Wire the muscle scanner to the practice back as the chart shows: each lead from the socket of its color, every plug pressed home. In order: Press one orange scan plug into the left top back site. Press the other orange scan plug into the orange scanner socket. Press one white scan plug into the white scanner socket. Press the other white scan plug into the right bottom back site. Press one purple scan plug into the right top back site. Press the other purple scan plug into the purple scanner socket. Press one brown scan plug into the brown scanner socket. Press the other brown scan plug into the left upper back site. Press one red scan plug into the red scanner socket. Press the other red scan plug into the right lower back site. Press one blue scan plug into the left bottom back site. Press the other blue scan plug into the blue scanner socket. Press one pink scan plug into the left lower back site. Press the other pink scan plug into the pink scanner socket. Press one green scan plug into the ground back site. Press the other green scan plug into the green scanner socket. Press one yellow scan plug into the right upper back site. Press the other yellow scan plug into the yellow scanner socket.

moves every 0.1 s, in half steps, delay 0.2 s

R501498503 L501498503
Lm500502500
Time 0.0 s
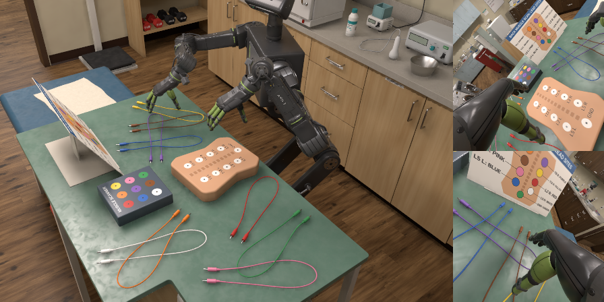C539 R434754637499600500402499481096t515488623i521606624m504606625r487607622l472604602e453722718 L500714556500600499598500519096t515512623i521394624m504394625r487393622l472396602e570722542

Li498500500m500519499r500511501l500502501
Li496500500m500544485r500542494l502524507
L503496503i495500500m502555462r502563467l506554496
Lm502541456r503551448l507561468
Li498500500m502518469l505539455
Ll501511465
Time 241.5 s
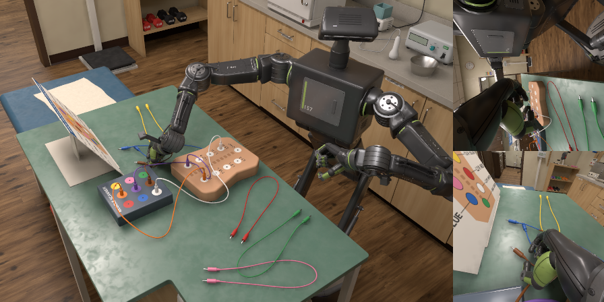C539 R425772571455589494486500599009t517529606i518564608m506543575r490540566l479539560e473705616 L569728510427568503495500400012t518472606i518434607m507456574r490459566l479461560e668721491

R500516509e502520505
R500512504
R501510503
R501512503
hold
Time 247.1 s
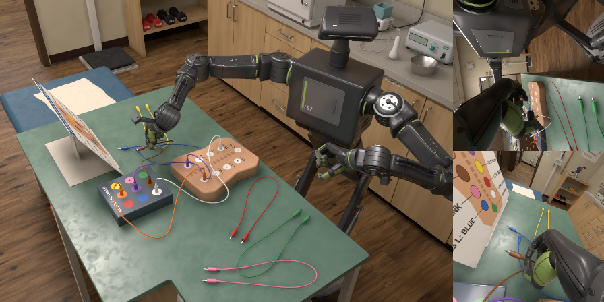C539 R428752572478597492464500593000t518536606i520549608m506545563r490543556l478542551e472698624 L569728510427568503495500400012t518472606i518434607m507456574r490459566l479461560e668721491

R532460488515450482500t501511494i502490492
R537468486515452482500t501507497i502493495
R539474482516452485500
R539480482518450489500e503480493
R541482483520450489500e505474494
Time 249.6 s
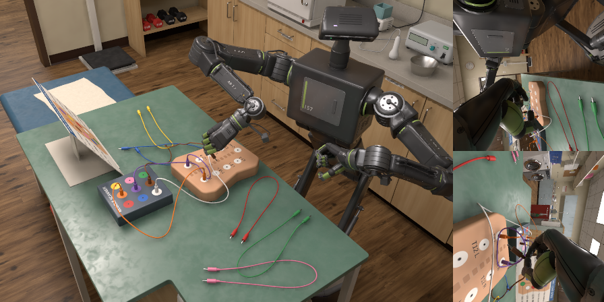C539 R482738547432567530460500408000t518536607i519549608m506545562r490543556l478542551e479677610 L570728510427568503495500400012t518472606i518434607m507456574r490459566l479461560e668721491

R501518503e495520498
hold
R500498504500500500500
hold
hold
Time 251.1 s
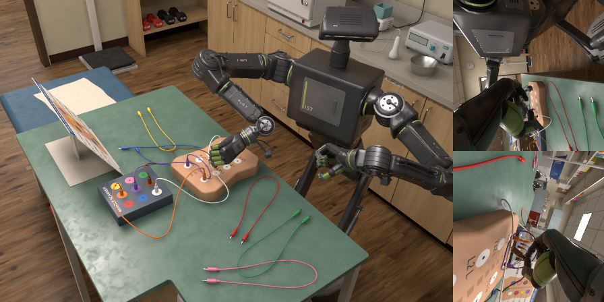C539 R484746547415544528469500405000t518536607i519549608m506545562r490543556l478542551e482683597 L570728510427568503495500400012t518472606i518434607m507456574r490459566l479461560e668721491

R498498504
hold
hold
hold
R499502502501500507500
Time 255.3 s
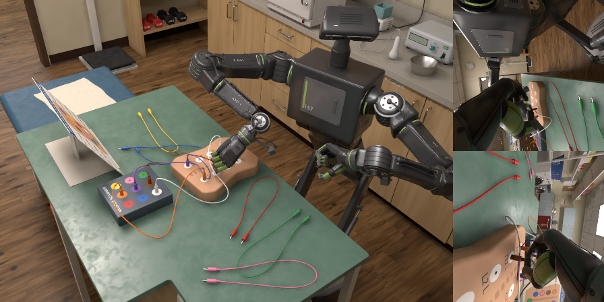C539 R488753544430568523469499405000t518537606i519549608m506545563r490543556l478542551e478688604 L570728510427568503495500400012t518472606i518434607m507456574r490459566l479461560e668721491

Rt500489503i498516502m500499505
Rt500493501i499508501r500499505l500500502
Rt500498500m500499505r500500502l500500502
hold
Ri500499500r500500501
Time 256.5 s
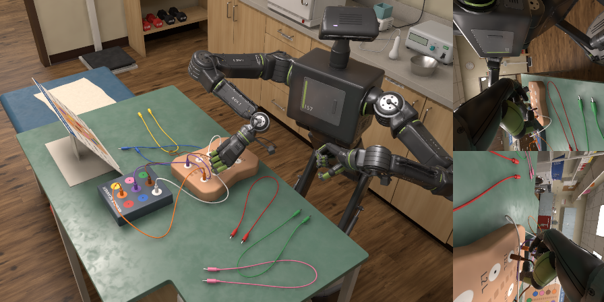C539 R488753544430568523469500405011t518529607i518565608m506543574r490540567l479539560e478688604 L570728510427568503495500400012t518472606i518434607m507456574r490459566l479461560e668721491

R532456488499502497500t500504498i501496498m500500498r500500497l500500498
R537436477496514489500t500501499i500498499m500501500r500500499l500501500e521466472
R534426465493528481500t500499500i500501501m500500501r500500501l500500501e527464464
R528438453489536475500l500500501
R520458446486542474500t500499501m500500501e528482458
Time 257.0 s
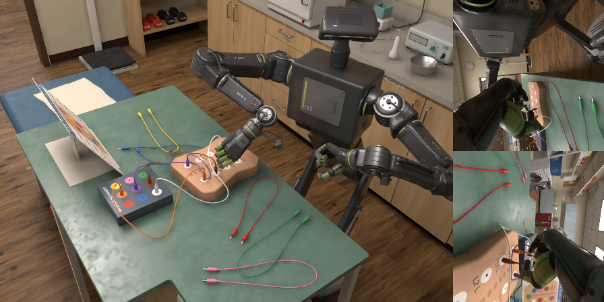C539 R494743540436572526462500408007t518531605i518563606m506543573r490540565l479539559e480683600 L570728510427568503495500400012t518472606i518434607m507456574r490459566l479461560e668721491

R514476445483542475500e531484457
R514484445479542477500e527494460
R514492449477542478500e522510462
R513496451476542480500e521516463
R513496451475542482500
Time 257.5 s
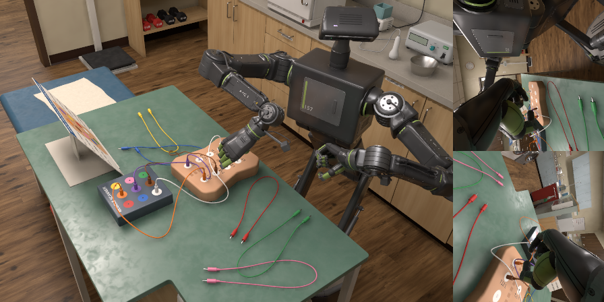C539 R501735525468589533429500430009t518530607i518565608m506543575r490540566l478539560e488679589 L570728510427568503495500400012t518472606i518434607m507456574r490459566l479461560e668721491

R515498452473540483500
R514502454471540487500
R514506456470542489500
R514510456469542490500
R515516458470542493500
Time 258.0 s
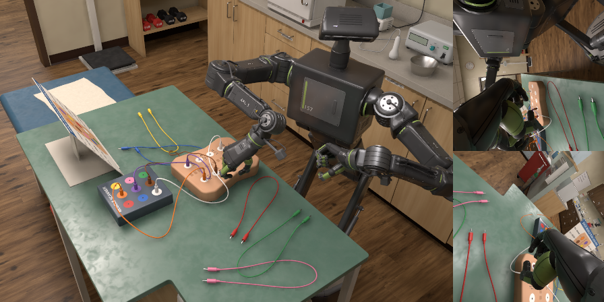C539 R506735510493598516407500463009t518530607i518565608m506543575r490540566l478539560e494683580 L570728510427568503495500400012t518472606i518434607m507456574r490459566l479461560e668721491

R514524460469542497500
R513530462468540498500e527522470
R510540467469540501500
R510548474468542503500
R509556480469542506500
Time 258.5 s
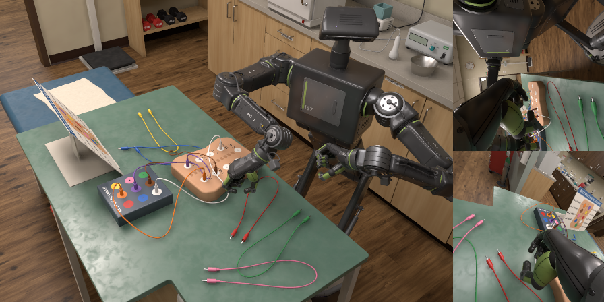C539 R510742497499599488400499502009t518530607i518565608m506543575r490540566l478539560e500690571 L570728510427568503495500400012t518472606i518434607m507456574r490459566l479461560e668721491

R507562485470542508500e526562477
R506568487472538509500e529578480
R506568487476532509500e534582483
R503558493484522506500e529566489
R501544498491512505500e523546493
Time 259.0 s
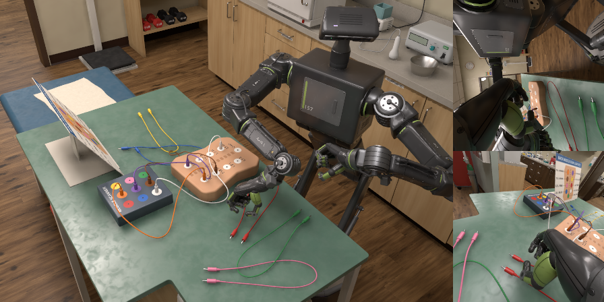C539 R511760490484592464408499540009t518530607i518565608m506543575r490540566l478539560e507705565 L570728510427568503495500400012t518472606i518434607m507456574r490459566l479461560e668721491

R501524503
R501506503
R498498504498500499500
hold
hold
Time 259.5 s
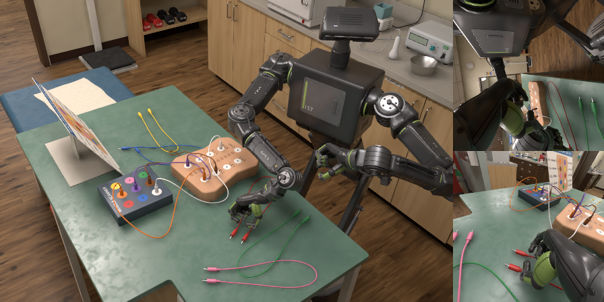C539 R512768489478589460412499547009t518530607i518565608m506543575r490540566l478539560e512716563 L570728510427568503495500400012t518472606i518434607m507456574r490459566l479461560e668721491

R492508507
R486520511
R483524512
R486522511
R489518510e496522509
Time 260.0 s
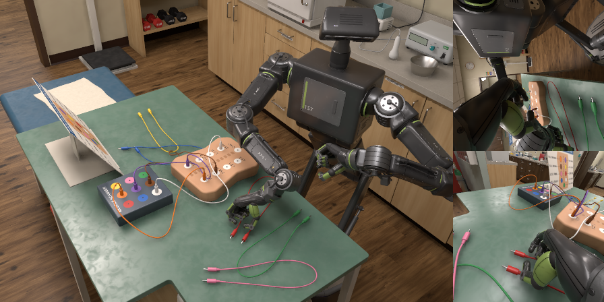C539 R510771490478589460412500547009t518530607i518565608m506543575r490540566l478539560e510718564 L570728510427568503495500400012t518472606i518434607m507456574r490459566l479461560e668721491

R495514506e501526507
R498512504
R498510504
hold
hold
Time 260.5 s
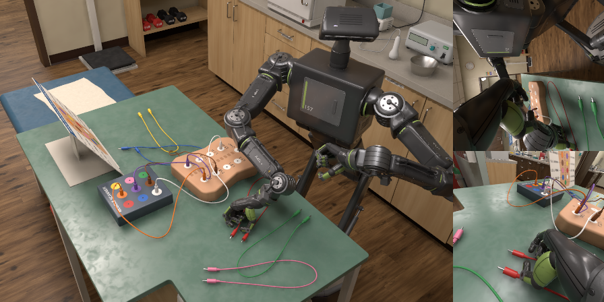C539 R508776491478589460412500547009t518530606i518565608m506543575r490540566l478539560e509723566 L570728510427568503495500400012t518472606i518434607m507456574r490459566l479461560e668721491

Rt499500500
hold
Ri499500500
Rt499505500i500495500
R501504503
hold
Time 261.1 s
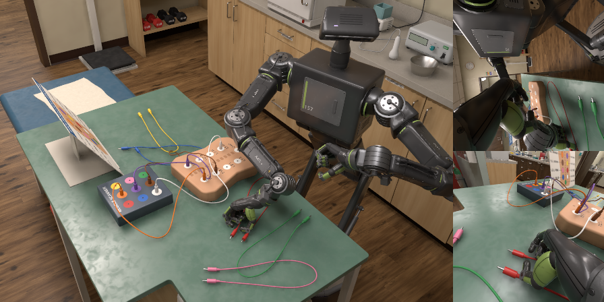C539 R508776491478589460412500547009t518530606i518565607m506543575r490540566l478539560e509723567 L570728510427568503495500400012t518472606i518434607m507456574r490459566l479461560e668721491

Ri501496500
Ri500496500
Rt499502500i500496500
Rt499503500i500496500
Ri500496501
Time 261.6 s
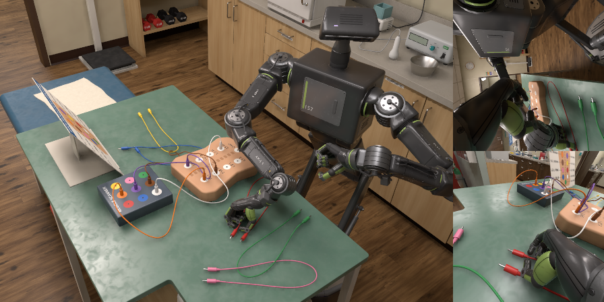C539 R508776491478589460412500547002t518534606i519558607m506543575r490540566l478539560e509723566 L570728510427568503495500400012t518472606i518434607m507456574r490459566l479461560e668721491

Rt500503501i501496501
Rt500503500i501496500
Rt500499500i500499500
Rt500503498i500496498m500500499r500500499l500500499
R499502502t500504498m500500497r500500497l500500498
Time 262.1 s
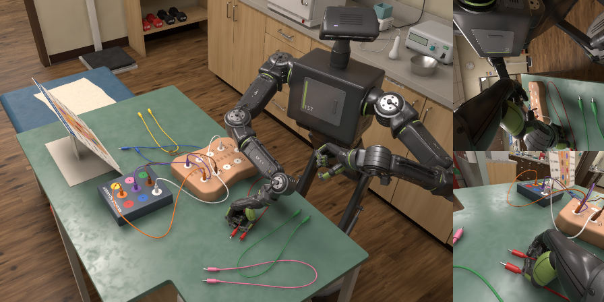C539 R508776491478589460412500547000t518537606i519553608m506543574r490540566l478539560e509723566 L570728510427568503495500400012t518472606i518434607m507456574r490459566l479461560e668721491

R501494503
R501486503m500500497r500500497l501500498
R498474504i501496498r500501498
R498466504m500500498r500501498l501501498
R501462503m500500498r500501498
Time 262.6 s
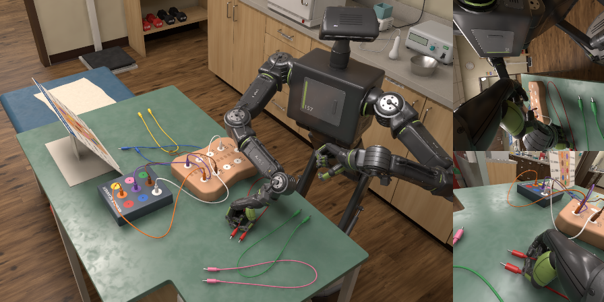C539 R508775491478589460412500547000t518537606i519552608m506544571r490540563l478539557e509722566 L569728510427568503495500400012t518472606i518434607m507456574r490459566l479461560e668721491

R501462503t500505498m500500497r500501498l500501498
R498474504i501495497m500500497r500500497l500500498
R498490504t500506497m500500497r500500497l500500498
Ri501494496m500500497l500501498
Rm500500497r500501498l500501498
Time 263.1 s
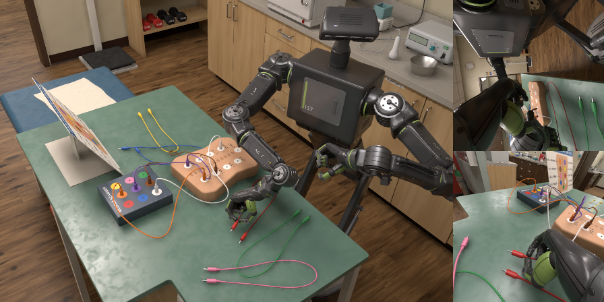C539 R508766491478589460412500547000t518537606i519552608m507544568r490541560l479540555e508719566 L570728510427568503495500400012t518472606i518434607m507456574r490459566l479461560e668721491

R499494502m500501498r500501498l500501498
R497470503503496499500m500501498
R491442505506490496500
R481416507511476494500r499501499e468442512
R473402507519464491500
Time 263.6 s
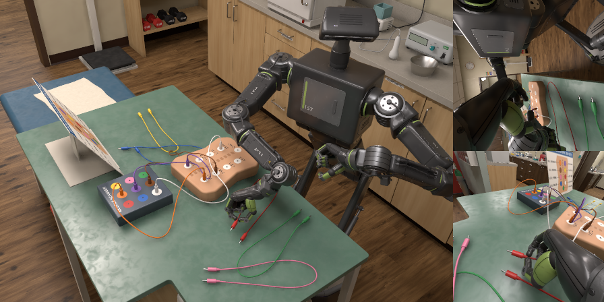C539 R507764491479590461411499546000t518537606i520552608m507544564r490542557l478541552e507717566 L570728510427568503495500400012t518472606i518434607m507456574r490459566l479461560e668721491

R456410509524458491500t500507497i501493496
R444428512527454495500t500506497
R432448513528454497500i500494496
R426464513528454497500
R426476513526454501500
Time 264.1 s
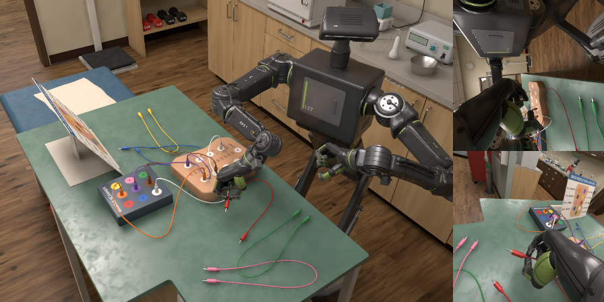C539 R498742493496597475401499515000t518537606i520552608m507545563r490543556l478542551e497702573 L570728510427568503495500400012t518472606i518434607m507456574r490459566l479461560e668721491

R428482513525454503500t501507496i502493496e479476528
R430486514526454505500t501508496i502492495
R430488514524454509500t501510495i502491494
R431494512525454512500t501511494i500490493
R432494513525454513500t501512494i501489493
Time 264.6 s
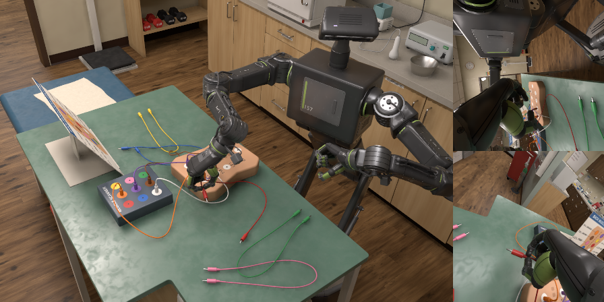C539 R478736497500600500404500471000t518537606i521552608m507545563r490543556l478542551e490695581 L570728510427568503495500400012t518472606i518434607m507456574r490459566l479461560e668721491

R432496513521454516500t502513493i503488492
R432496513520454518500
R432498513520454520500
R432498515517454521500
R430500514514454522500i503488492e483502523
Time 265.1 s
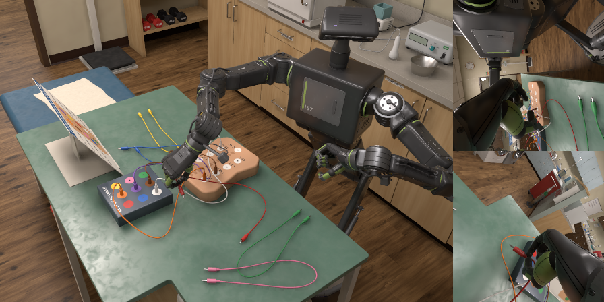C539 R459735501482596520425500433000t517538606i519551608m507545563r490543556l478542551e487694585 L570728510427568503495500400012t518472606i518434607m507456574r490459566l479461560e668721491

R427500515513454524500e483500527
R425500516511454525500
R420504516508454526500
R416508517507454527500t502513493
R413514517505456527500
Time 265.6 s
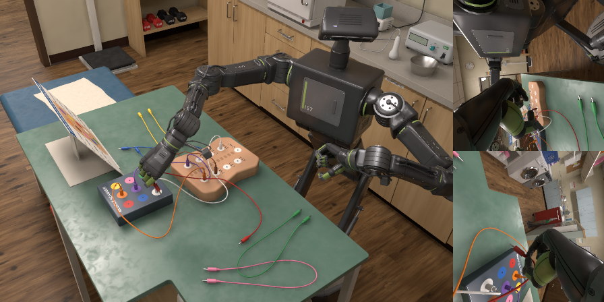C539 R437735504453586520461500408000t517538606i519551608m507545563r490543556l478542551e482694592 L570728510427568503495500400012t518472606i518434607m507456574r490459566l479461560e668721491

R422534517503460523500
R439550514500466520500
R465554508498478514500
R487546505t502513492i503488492
R501524503499498502500t502511494i502489493
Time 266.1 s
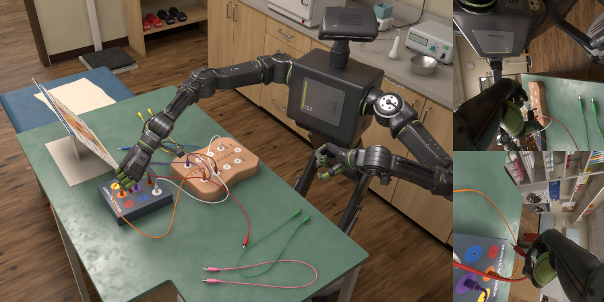C539 R415742507431572501499501400000t517539606i519551608m507545563r490543556l478542551e478703599 L569728510427568503495500400012t518472606i518434607m507456574r490459566l479461560e668721491

R504506502t501507496i501493496r500501499l500500499
Rt501506497i501494497
hold
hold
hold
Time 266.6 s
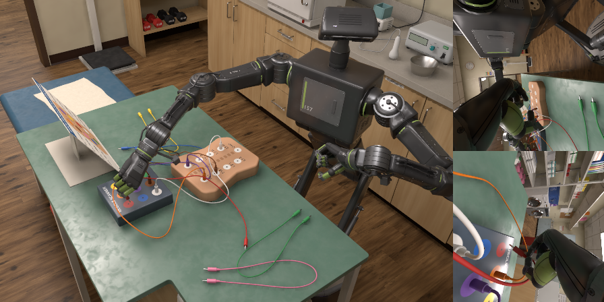C539 R413748507428570498503500400000t517538606i519551608m507545563r490543556l478542551e478707600 L570728510427568503495500400012t518472606i518434607m507456574r490459566l479461560e668721491

hold
R504496502
hold
hold
hold
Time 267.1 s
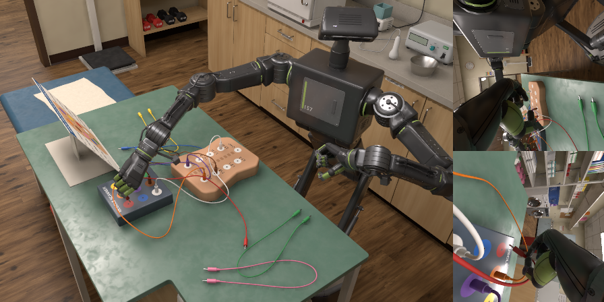C539 R413748507428570498503500400000t517538607i519551608m507545563r490543555l478542550e478707600 L569728510427568503495500400012t518472606i518434607m507456574r490459566l479461560e668721491

R499502506503498508500
R498506510509496515500e500498504
R497510512510494518500e499496506
R498506510508494517500
R499506508
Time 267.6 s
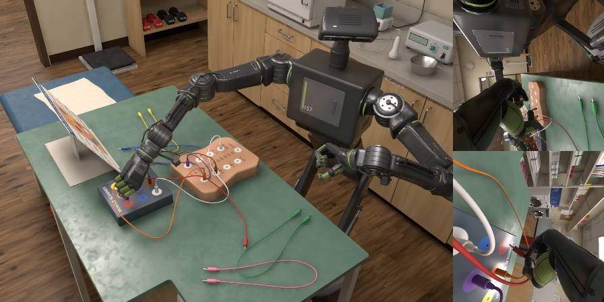C539 R413749508424564499505504400000t517538607i519551608m507545563r490543555l478542550e477706600 L569728510427568503495500400012t518472606i518434607m507456574r490459566l479461560e668721491

R500508504501500503500
R499506502
R502506501
R503506503
R505504502
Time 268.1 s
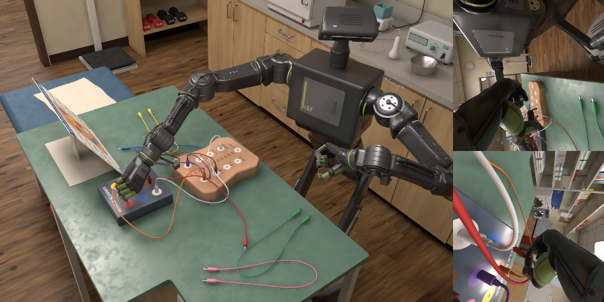C539 R412752508420560500506507400000t517538607i519551608m507545563r490543555l478542550e477707601 L569728510427568503495500400012t518472606i518434607m507456574r490459566l479461560e668721491

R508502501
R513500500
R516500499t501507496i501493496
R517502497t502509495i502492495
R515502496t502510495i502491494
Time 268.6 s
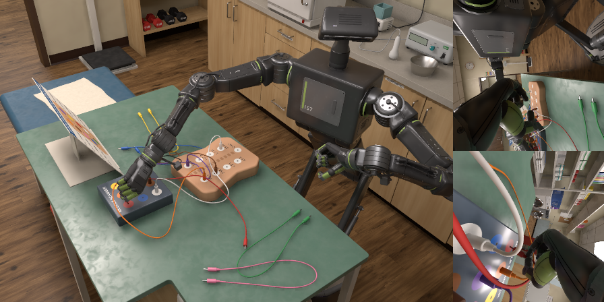C539 R414752508420560499506507400000t517538607i519551608m507545563r490543555l478542550e477707601 L569728510427568503495500400012t518472606i518434607m507456574r490459566l479461560e668721491

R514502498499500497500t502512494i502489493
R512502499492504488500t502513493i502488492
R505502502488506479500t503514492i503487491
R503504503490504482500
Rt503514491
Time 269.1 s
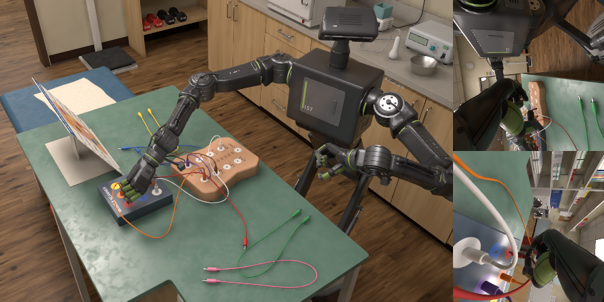C539 R417752507423564499505503400000t517538607i520551608m507545563r490543555l478542550e477708602 L569728510427568503495500400012t518472606i518434607m507456574r490459566l479461560e668721491

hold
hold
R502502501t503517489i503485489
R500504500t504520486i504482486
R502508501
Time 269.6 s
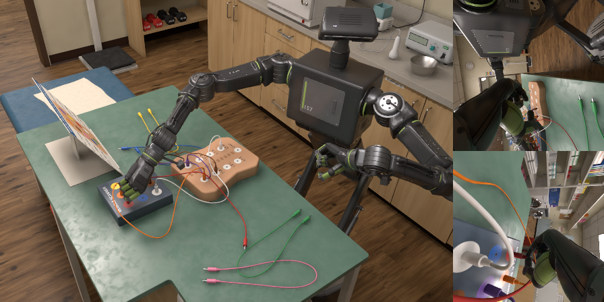C539 R416753507427568498504500400000t516538607i519551608m507545563r490543555l478542550e477708602 L569728510427568503495500400012t518472606i518434607m507456574r490459566l479461560e668721491

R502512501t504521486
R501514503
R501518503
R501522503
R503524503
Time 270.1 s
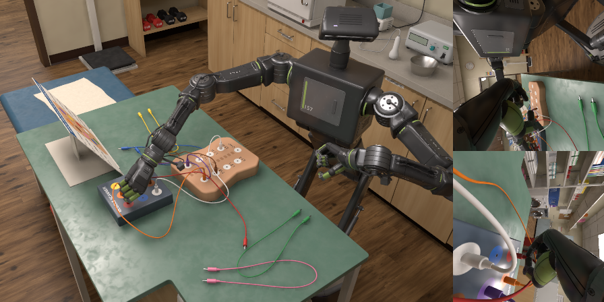C539 R416754507427568497504500400000t516539607i519551608m507545563r490543555l478542550e477709601 L570728510427568503495500400012t518472606i518434607m507456574r490459566l479461560e668721491

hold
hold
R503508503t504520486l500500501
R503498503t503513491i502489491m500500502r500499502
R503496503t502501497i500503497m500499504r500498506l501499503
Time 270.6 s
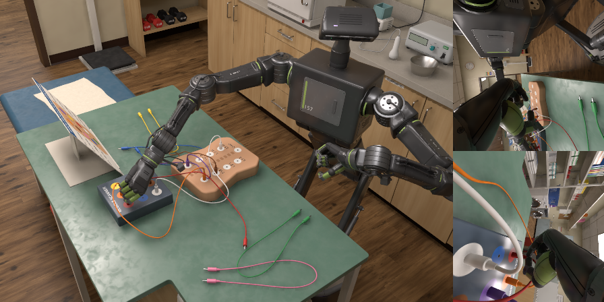C539 R416755507426568497504500400000t516539607i519551608m507545563r490543555l478542550e477709601 L570728510427568503495500400012t518472606i518434607m507456574r490459566l479461560e668721491

Rt501491500i498513500m500499509r500499506l502497506
Rt501489501i498515500m500501507r500498508l501498507
Rt501488502i498513501m500501504
Rt500495500i499505500m500500502
Rt500499500i500500501m500499503l500500502
